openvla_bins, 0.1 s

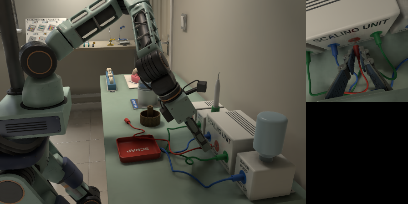R 148 120 796, 53 75 39, 20 34 -92, 14. Base. Camera 450, 0 -94 -35

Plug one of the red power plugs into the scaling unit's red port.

130 128 128 128 128 128 15 128 128 128
